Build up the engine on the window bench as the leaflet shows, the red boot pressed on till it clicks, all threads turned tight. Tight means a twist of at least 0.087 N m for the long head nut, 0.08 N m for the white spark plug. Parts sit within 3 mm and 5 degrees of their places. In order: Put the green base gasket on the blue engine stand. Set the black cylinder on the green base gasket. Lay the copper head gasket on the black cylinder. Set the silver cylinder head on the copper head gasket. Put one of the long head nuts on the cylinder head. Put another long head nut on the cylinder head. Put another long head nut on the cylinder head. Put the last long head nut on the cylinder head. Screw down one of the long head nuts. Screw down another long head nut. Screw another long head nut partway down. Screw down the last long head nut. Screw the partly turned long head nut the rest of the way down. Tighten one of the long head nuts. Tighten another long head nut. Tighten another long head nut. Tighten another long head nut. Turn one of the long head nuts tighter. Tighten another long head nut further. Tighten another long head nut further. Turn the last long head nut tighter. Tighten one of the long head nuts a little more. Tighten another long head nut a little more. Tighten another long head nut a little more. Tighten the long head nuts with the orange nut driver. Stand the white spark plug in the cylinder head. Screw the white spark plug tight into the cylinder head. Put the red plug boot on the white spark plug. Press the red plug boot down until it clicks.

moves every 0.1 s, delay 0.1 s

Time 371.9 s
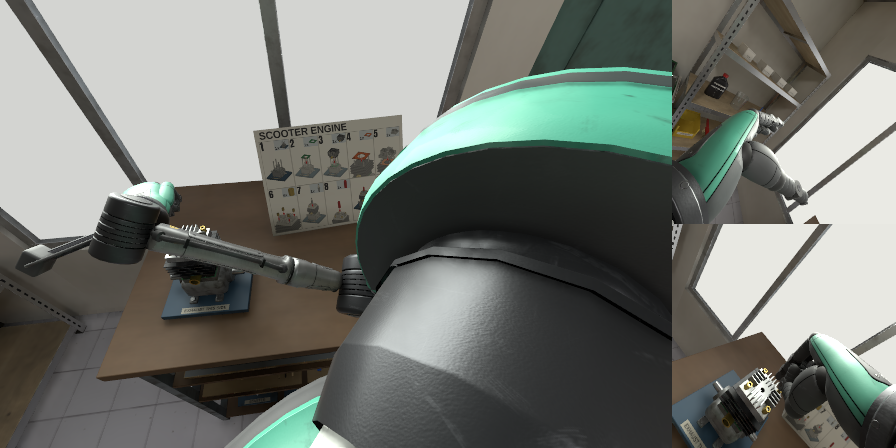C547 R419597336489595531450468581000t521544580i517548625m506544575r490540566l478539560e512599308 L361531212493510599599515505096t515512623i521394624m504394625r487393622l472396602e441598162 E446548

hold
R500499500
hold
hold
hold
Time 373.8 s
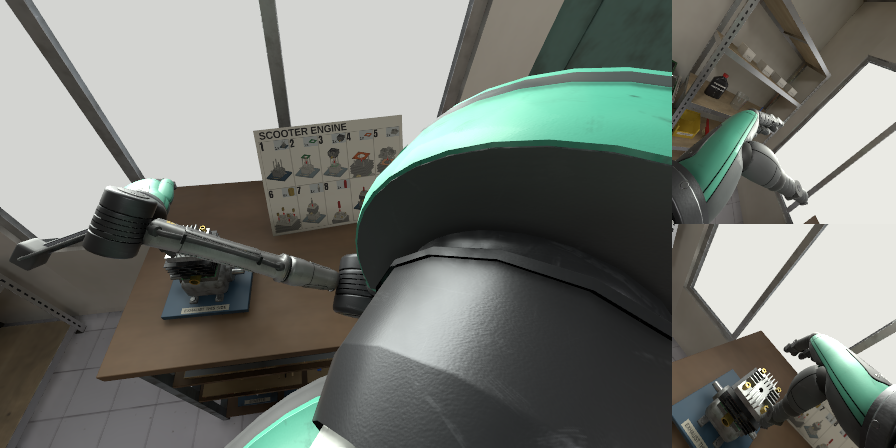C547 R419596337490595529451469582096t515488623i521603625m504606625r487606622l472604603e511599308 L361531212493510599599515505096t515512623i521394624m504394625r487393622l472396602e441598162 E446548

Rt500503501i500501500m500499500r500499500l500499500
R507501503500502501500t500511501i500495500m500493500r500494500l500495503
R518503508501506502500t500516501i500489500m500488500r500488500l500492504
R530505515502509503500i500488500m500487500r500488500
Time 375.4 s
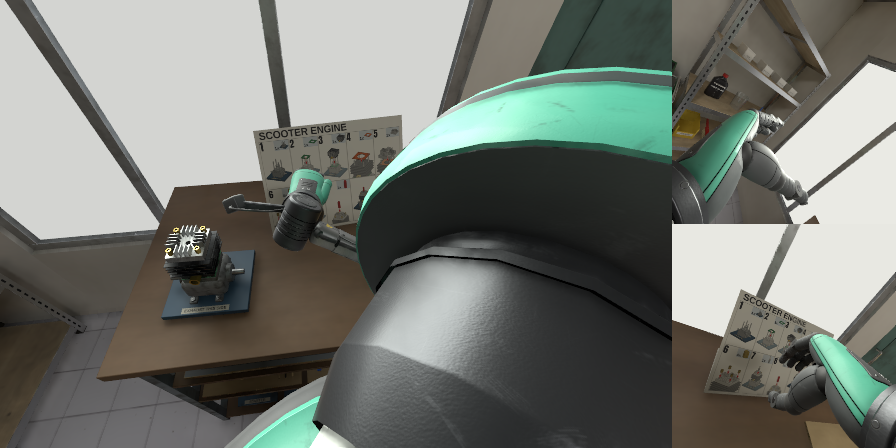C547 R482606364490589544517458589047t515516624i521578625m504579625r488580622l472581610e560598297 L361531212493510599599515505096t515512623i521394624m504394625r487393622l472396602e441598162 E446548

R554509512500515502500e524490477
R554509511500515502500e521490476
R554509510501515502500e517491476
R554509510501515502500e514492476
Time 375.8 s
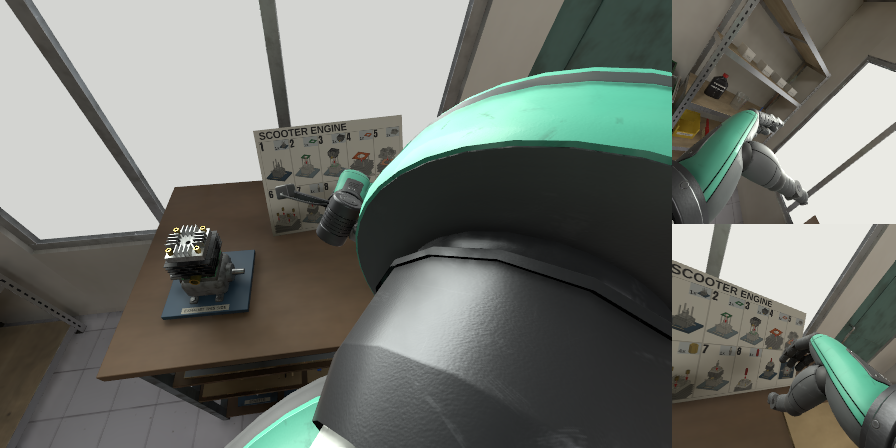C547 R506610370496589546538459583049t515515624i521579625m504579625r488580622l472581610e571593287 L361531212493510599599515505096t515512623i521394624m504394625r487393622l472396602e441598162 E446548

R553509510500515502500e511492478
R553509510500515502500e508493480
R554509510501515502500e506494481
R554509509501515502500e504496483
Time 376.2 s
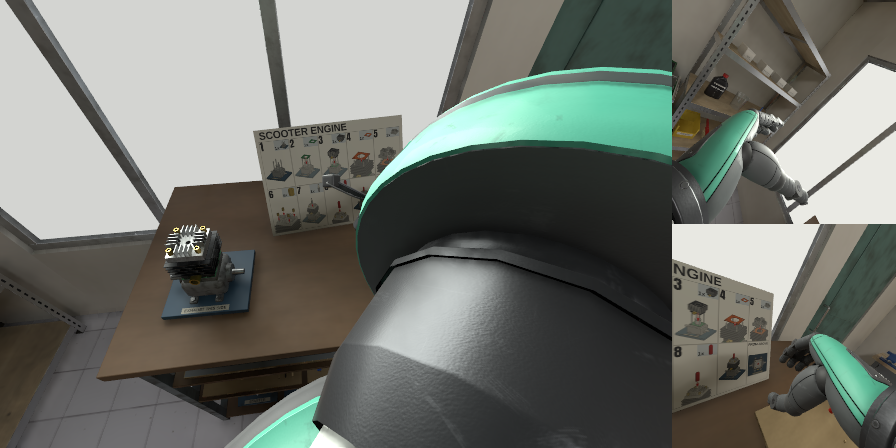C547 R529614374503589546557460572049t515515624i521579625m504579625r488580622l472581610e577589278 L361531212493510599599515505096t515512623i521394624m504394625r487393622l472396602e441598162 E446548

R554508508501515502500e502496486
R554508507500515502500e502497489
R553508505498514504500e501498492
R552508503494514506500e501498495
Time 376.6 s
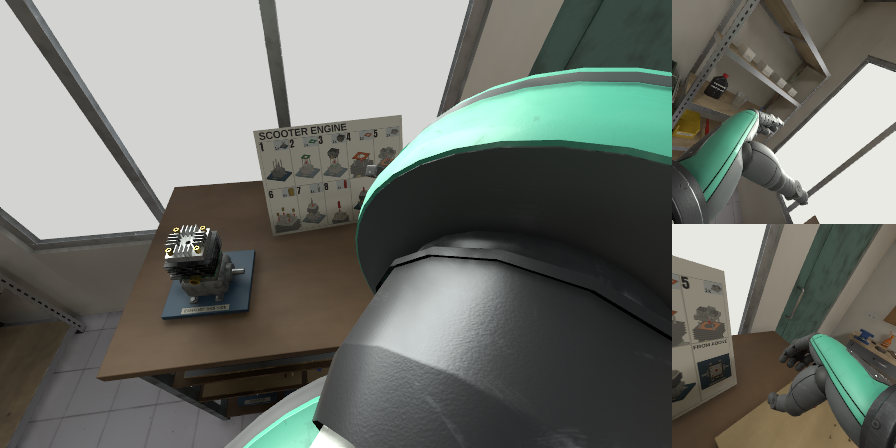C547 R553618378510589545572463558049t515515624i521579625m504579625r488580622l472581610e578587271 L361531212493510599599515505096t515512623i521394624m504394625r487393622l472396602e441598162 E446548

R552506503491513507500e502498501
R552506502490513508500e503498505
R552507500490513509500e504498507
R551506499489513509500e504497510
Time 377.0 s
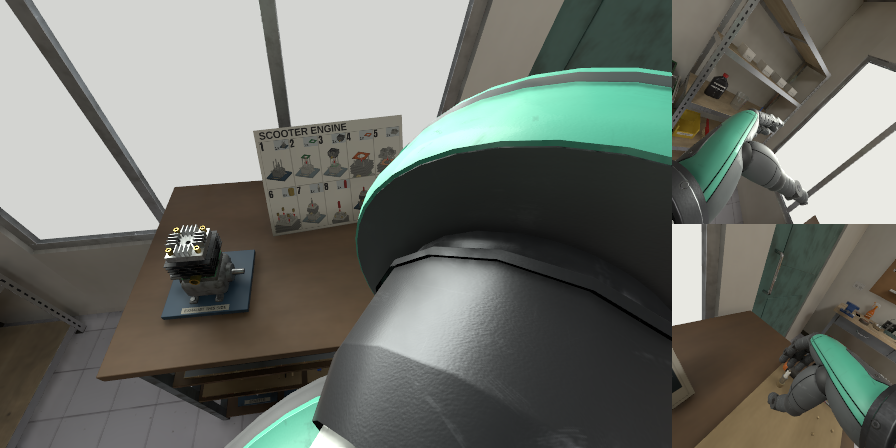C547 R575621378506595531586479546049t515515624i521579625m504579625r488580622l472581610e579586271 L361531212493510599599515505096t515512623i521394624m504394625r487393622l472396602e441598162 E446548

R551506498489513509500e504497514
R552507498489514509500e505496516
R552508498490513509500e506495520
R548508498490512508500e506494521
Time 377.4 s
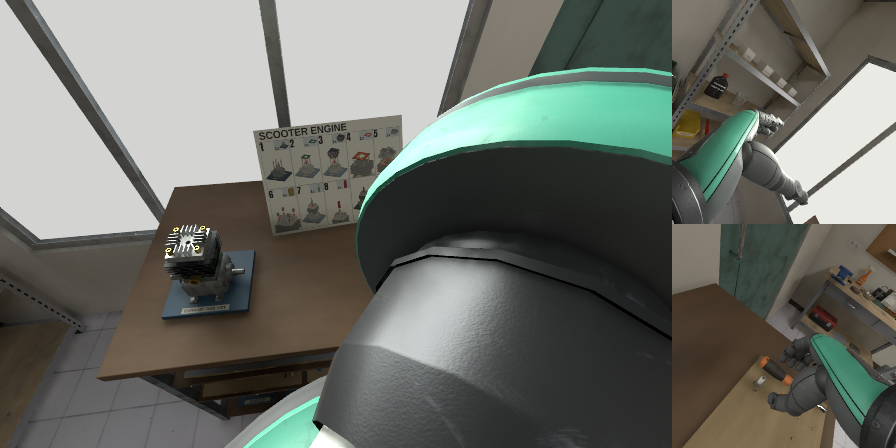C547 R597625377497599514595499530049t515515624i521579625m504579625r488580622l472581610e581585276 L361531212493510599599515505096t515512623i521394624m504394625r487393622l472396602e441598162 E446548

R543509498491511507500e506493522
R530511499494508505500
R514515499
R503513499499501499500
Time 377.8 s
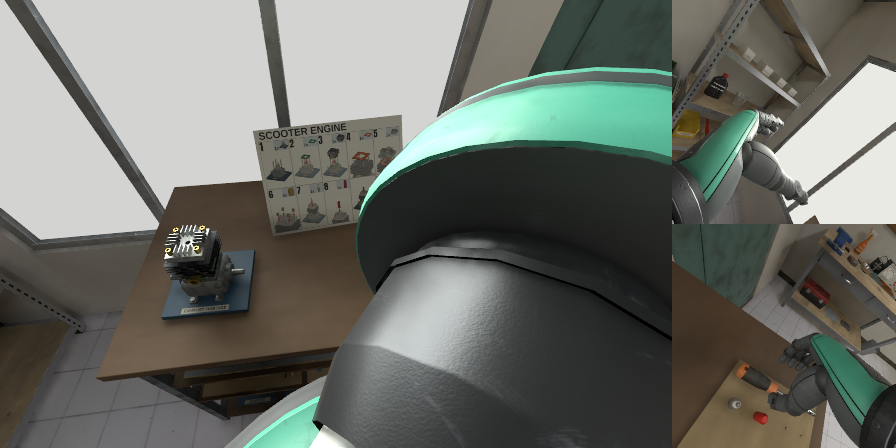C547 R613629376488599504598511516049t515515624i521579625m504579625r488580622l472581610e583583284 L361531212493510599599515505096t515512623i521394624m504394625r487393622l472396602e441598162 E446548

R500506500
hold
hold
hold
Rt500498500i500502500
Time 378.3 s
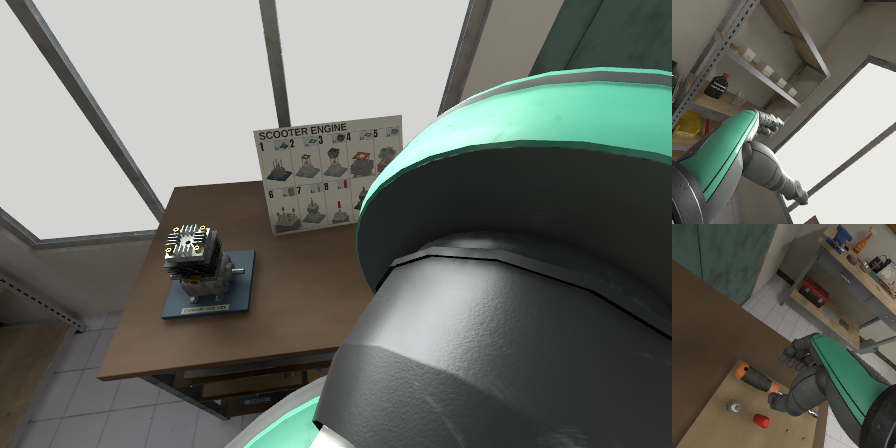C547 R613632376490599504598510516049t515515624i521579625m504579625r488580622l472581610e583583285 L361531212493510599599515505096t515512623i521394624m504394625r487393622l472396602e441598162 E446548

Rt500492501i500509501m500505501r500493498l500498500
Rt500485501i501515501m501514501r501473486l503481496
Rt501482500i502522499m502521500r502463466l506463481
Rt501483499i502516499m502521499r502470452l506461460
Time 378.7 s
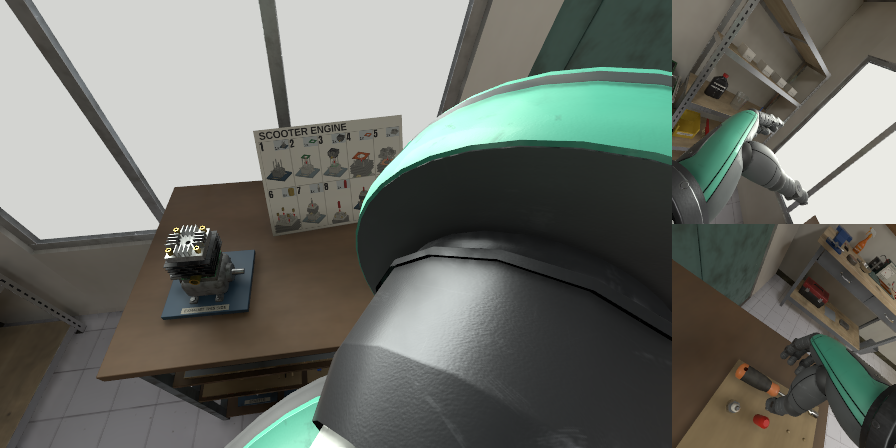C547 R613632376490599504598510516070t515504626i522591627m504588626r488562614l474570608e583583285 L361531212493510599599515505096t515512623i521394624m504394625r487393622l472396602e441598162 E446548

Rt500488498m502515499r502485462l503478457
Rt500492498i501504499r501497481l501494469
Ri500503499
Rr500501496
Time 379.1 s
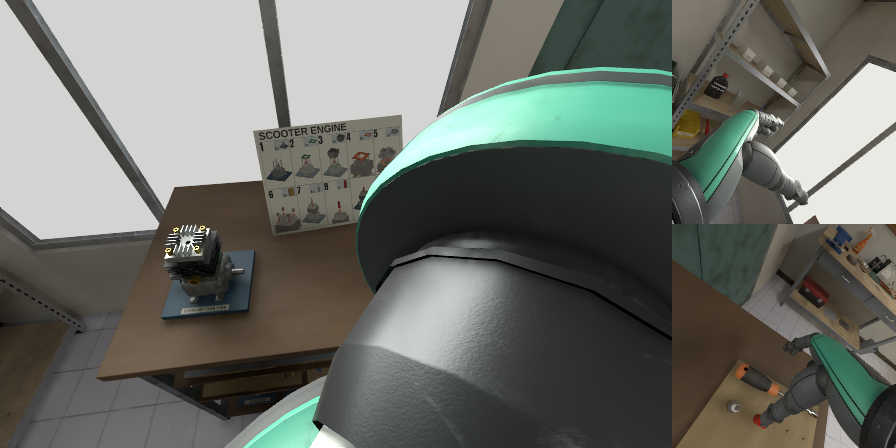C547 R613632376490599504598510516096t515489623i524604625m507606625r490539570l478539562e583583285 L361531212493510599599515505096t515512623i521394624m504394625r487393622l472396602e441598162 E446548

Rr500501496
Rt500508501i500493501m500495500l500500499
Rt499514501i500487501m500490500
Rt499515501i500486501m500488500
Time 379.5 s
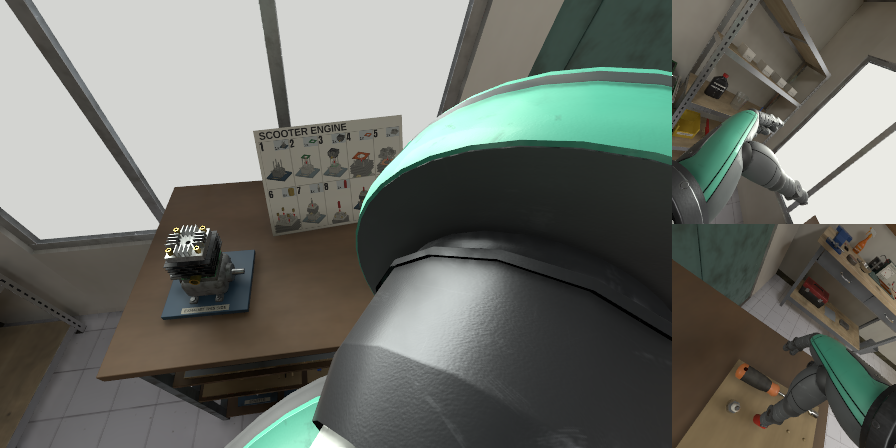C547 R613632376490599504598510516096t515492624i523602625m507604625r490540566l479539560e583583285 L361531212493510599599515505096t515512623i521394624m504394625r487393622l472396602e441598162 E446548

Rt500513500i500488500m500488500
Rt500513500i500488500m500488500
Rt500507500i500489500m500488500
Rt500508500i500496500m500488500
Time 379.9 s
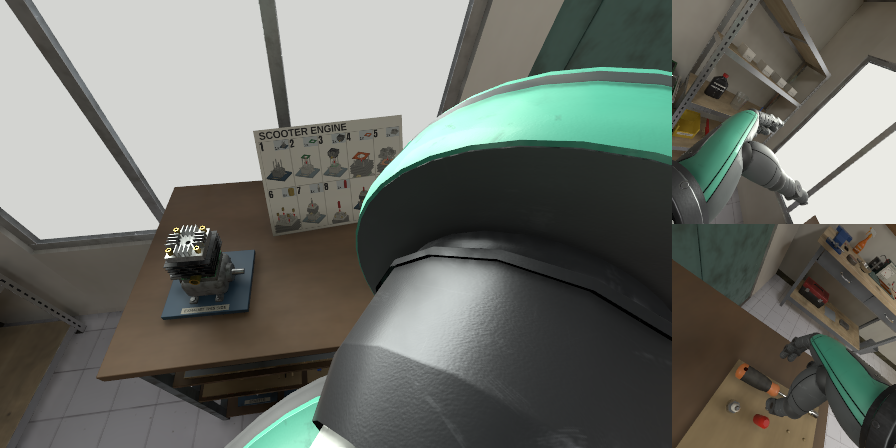C547 R613632376490599504598510516062t515509624i523585626m507589625r490540566l479539559e583583285 L361531212493510599599515505096t515512623i521394624m504394625r487393622l472396602e441598162 E446548

Ri500495500m500495500
Rm500495500
Rt500502500m500499500
Rt500499500
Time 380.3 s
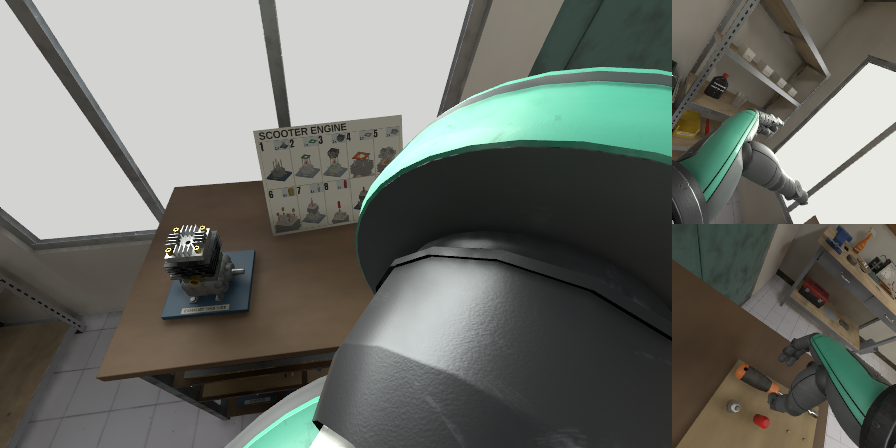C547 R613632376490599504598510516049t515515624i523579626m507580625r490540566l479539559e583583285 L361531212493510599599515505096t515512623i521394624m504394625r487393622l472396602e441598162 E446548

Rt500502500i500498500m500499500
Rt500501500i501500500
Rt500501500
R500501500i500501500
R500504500
R500507501
R499508501
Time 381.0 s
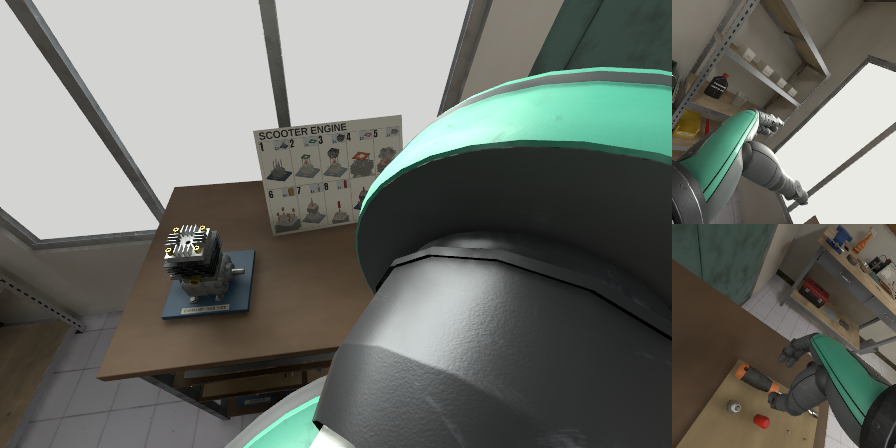C547 R613632376490599504598510516047t515516624i524578626m507579625r490540566l479539559e583584285 L361531212493510599599515505096t515512623i521394624m504394625r487393622l472396602e441598162 E446548

R499507501
R500507501
R500509502
R499513503
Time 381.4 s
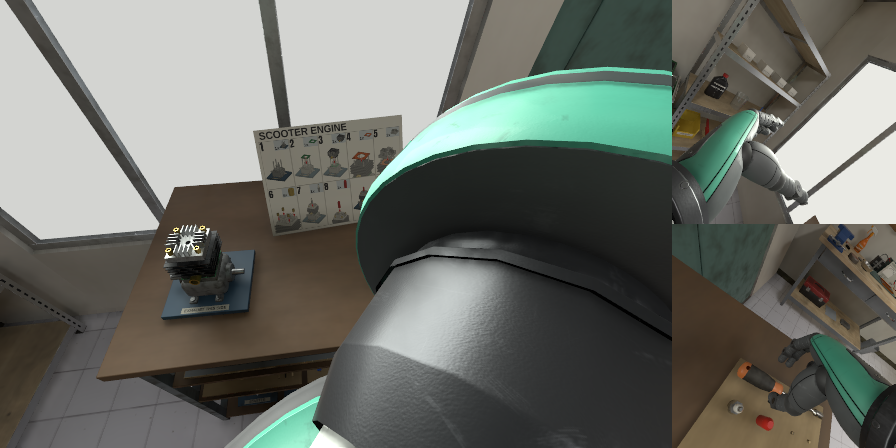C547 R613636377490599504598510516047t515516624i524578626m507579625r490540566l479539559e582584286 L361531212493510599599515505096t515512623i521394624m504394625r487393622l472396602e441598162 E446548

R499516504500501500500
R500519505
R499520505500501501500
R499519504
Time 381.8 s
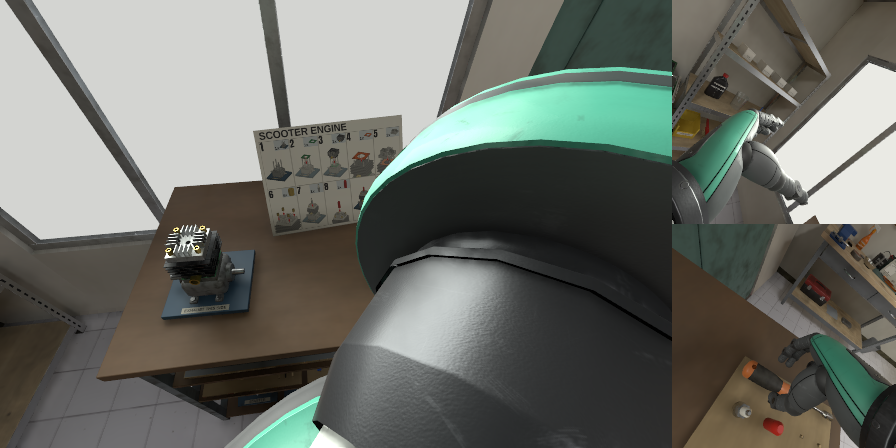C547 R613643379490599504598510515047t515516624i524578626m507578625r490540566l479539559e580586288 L361531212493510599599515505096t515512623i521394624m504394625r487393622l472396602e441598162 E446548

R499517503
R500515502
R500513500
R500512500
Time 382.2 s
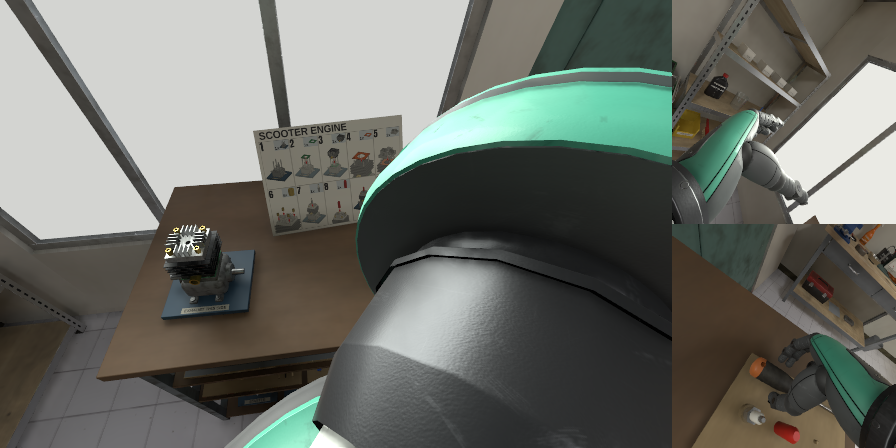C547 R613650380489599504598511514047t515516624i524578626m507578625r490540566l479539559e578587291 L361531212493510599599515505096t515512623i521394624m504394625r487393622l472396602e441598162 E446548

R500510500
R500505500e501499500
Re502498499
R500500500
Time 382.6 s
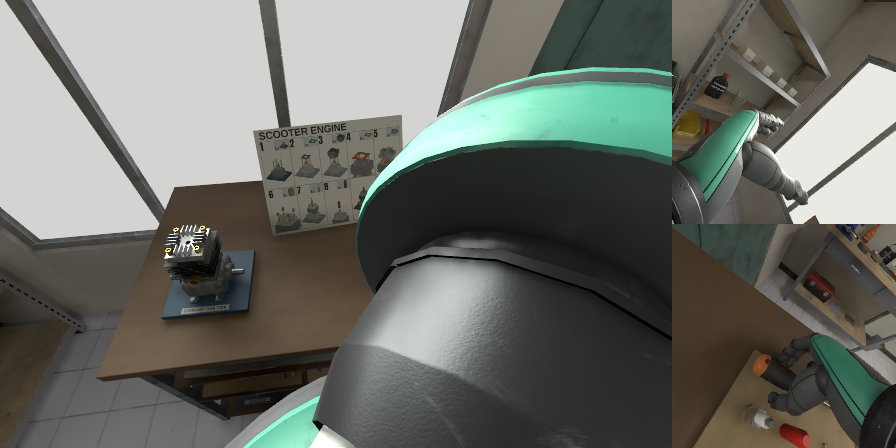C547 R613654380489599504598510514047t515516624i524578626m507578625r490540566l479539559e577588291 L361531212493510599599515505096t515512623i521394624m504394625r487393622l472396602e441598162 E446548

hold
Rt500504500i500495500m500495500
R501501500t500505500
R501502500i500495500m500495500
R501501500t500504500i500494500m500495500
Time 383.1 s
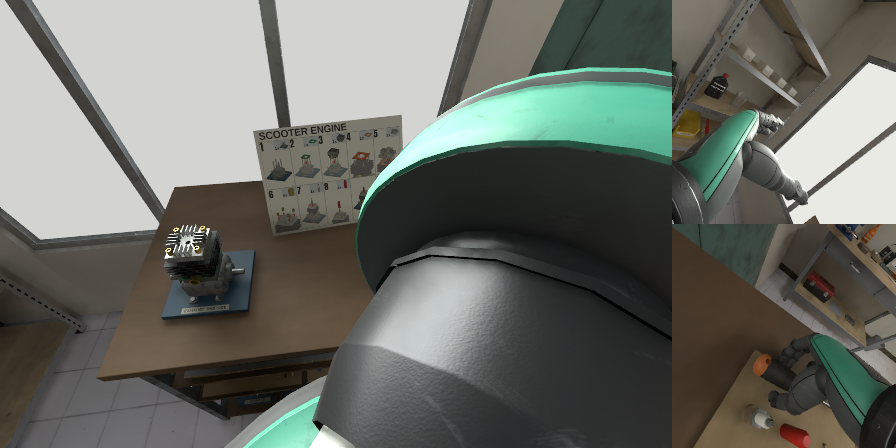C547 R613655380489599504598510514041t515518624i524575626m507575625r490540566l479539559e577588292 L361531212493510599599515505096t515512623i521394624m504394625r487393622l472396602e441598162 E446548

Rt500504500i500495500m500495500
Rt500504500i500494500m500495500
Rt500504500i500494500m500495500
Rt500504500i500497500m500495500
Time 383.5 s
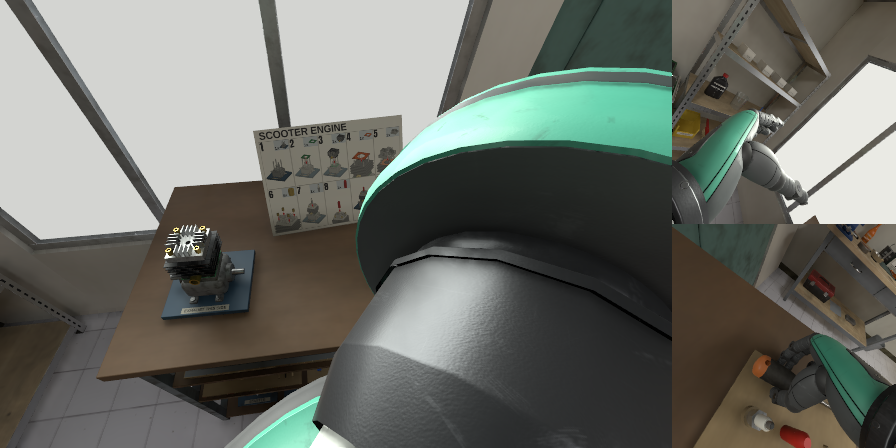C547 R613655380489599504598510514031t515523624i524569626m506569625r490540566l479539559e577588292 L361531212493510599599515505096t515512623i521394624m504394625r487393622l472396602e441598162 E446548

Rt500499500i500500499m500495500
Rt501516496i499491497m499493497r500500499
Rt503535487i498482494m499485493r500500497l501500498
Rt506551474i497474490m499478488
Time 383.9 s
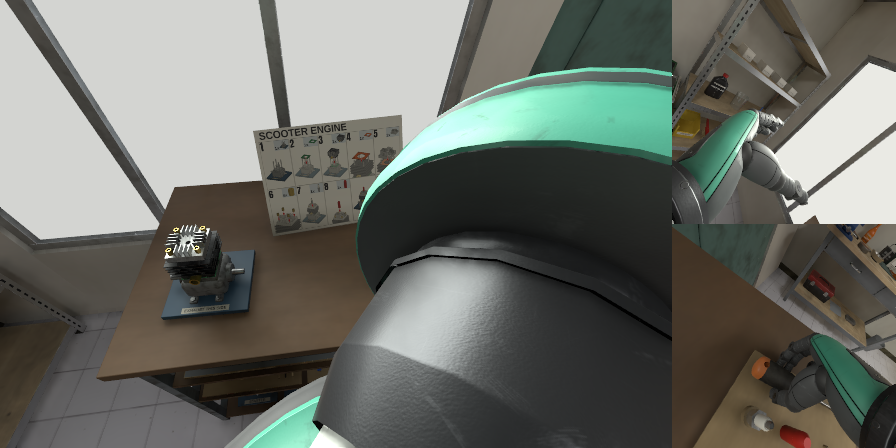C547 R613655380489599504598510514028t515523625i524566625m506566626r490540566l479539559e577588292 L361531212493510599599515505096t515512623i521394624m504394625r487393622l472396602e441598162 E446548

Rt507550474m499478488r500500497l501501497
R500498500i495474490m498476488r500500497
R500493500t508550473r500500497l501500497
R500489500r500500497l500500498
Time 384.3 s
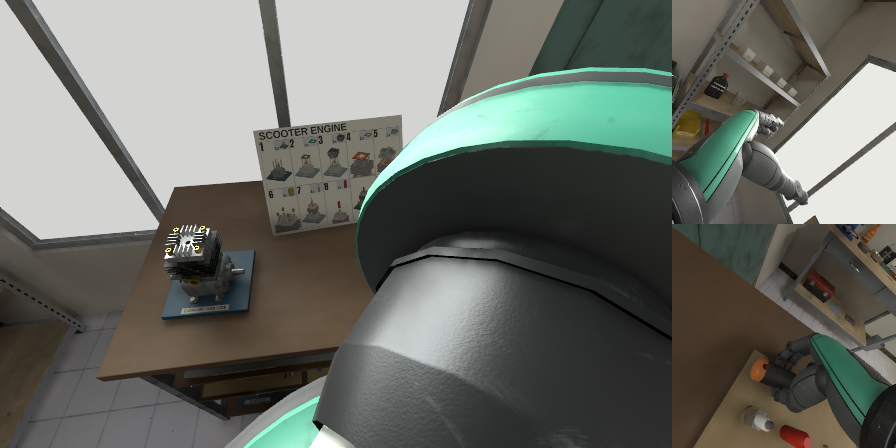C547 R613655380489599504598510514025t513525624i528563625m508566625r490540562l479540556e577588292 L361531212493510599599515505096t515512623i521394624m504394625r487393622l472396602e441598162 E446548

R500487500
R500482500t511549473i494475489m498475487r500500497l500500498
R500474500
R500467500500500500500i492475489r500501497l500501498
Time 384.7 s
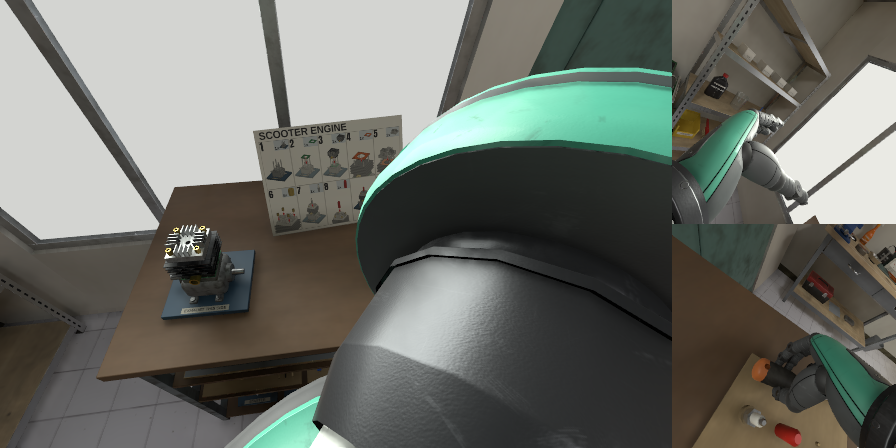C547 R613649380489599504598510514024t513525624i528564625m508566626r490540560l479540554e578587290 L361531212493510599599515505096t515512623i521394624m504394625r487393622l472396602e441598162 E446548

R500463500
R500465500t515550472m492474486l500501499e509491498
R500472500
R500481500t516550472r499501499l500501499
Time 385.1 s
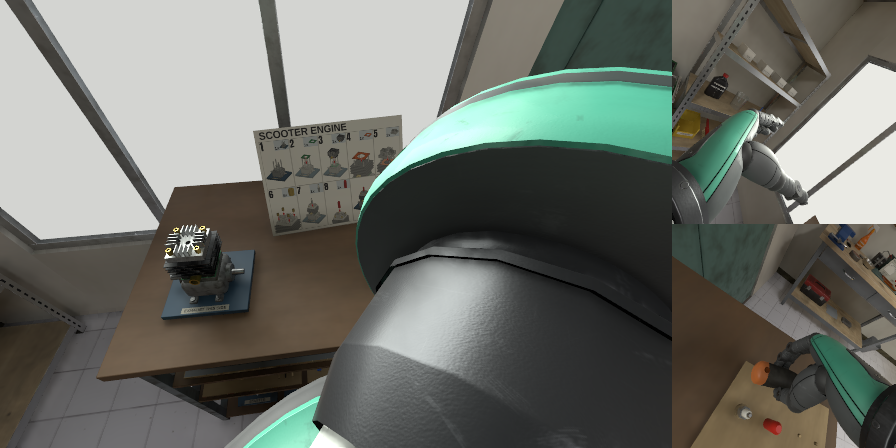C547 R613635380489599504598510514024t511526624i527563625m512566625r491541557l479541552e582584289 L361531212493510599599515505096t515512623i521394624m504394625r487393622l472396602e441598162 E446548

hold
R500498500
hold
hold
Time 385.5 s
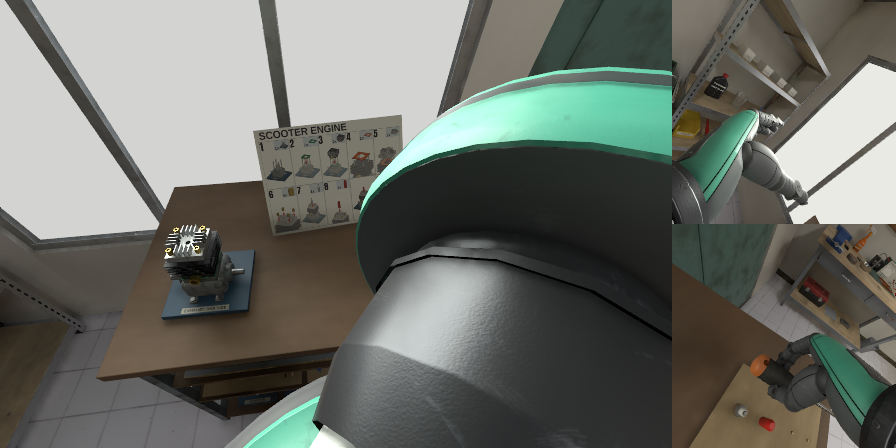C547 R613630380489599504598510514025t521524625i526565625m511564625r490542556l478542551e583583289 L361531212493510599599515505096t515512623i521394624m504394625r487393622l472396602e441598162 E446548

R496488497501499500500t503551472i494473488m494479488r500501500
R492475495503498500500
R486464493504497500500
R482458492505495501500e505497485
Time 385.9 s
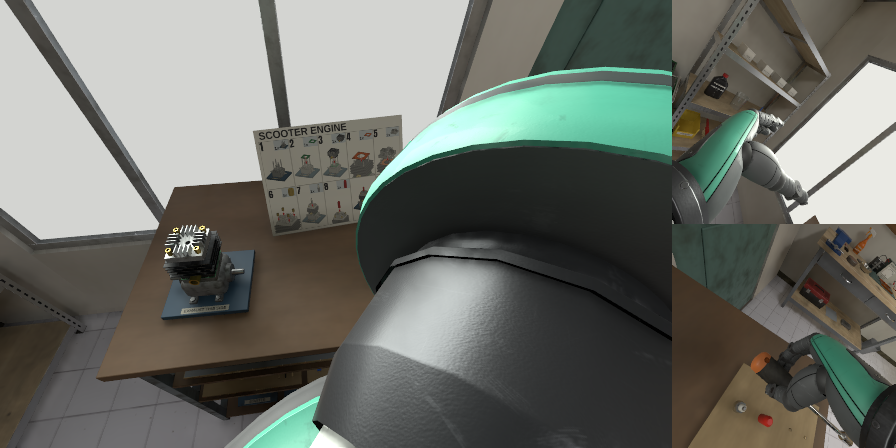C547 R611625379489599506598510516024t524524624i524565625m511562624r490542556l478542551e583583286 L361531212493510599599515505096t515512623i521394624m504394625r487393622l472396602e441598162 E446548

R478458493506492502500e504497485
R475461496507489503500t501551472i496473489m495480489e502499487
R473466499507486504500e500500489
R472472500507484505500t500551472e498501490
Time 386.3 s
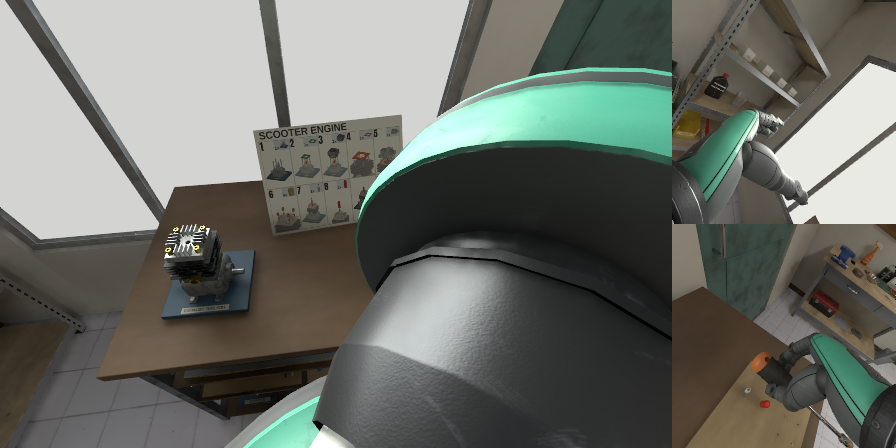C547 R602608377485598514596510528024t523524624i525565625m509562624r490543556l478542551e584582280 L361531212493510599599515505096t515512623i521394624m504394625r487393622l472396602e441598162 E446548

R470474502507484505500e498502492
R468476503507484505500
R467477503507483506500
R468476503507483506500
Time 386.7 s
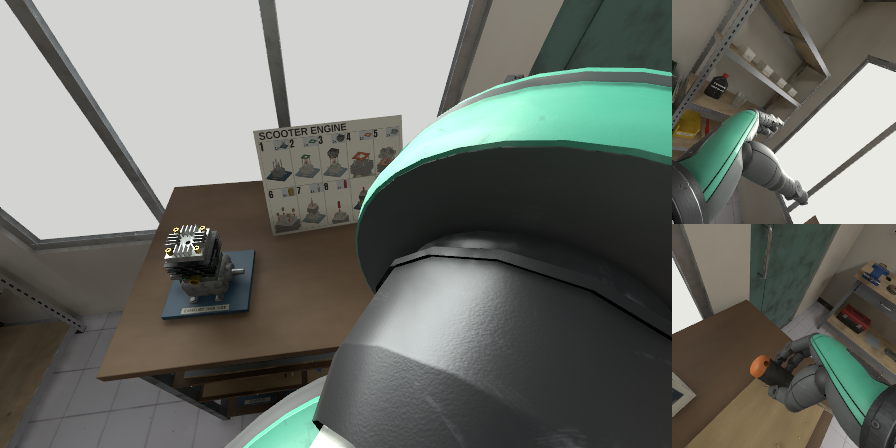C547 R588596377474595520585513551025t518524625i529564625m505564625r490543556l478542551e583583277 L361531212493510599599515505096t515512623i521394624m504394625r487393622l472396602e441598162 E446548

R468477503507484505500
R468478502507484505500
R467479501508484505500
R467479501508484505500 L500501501
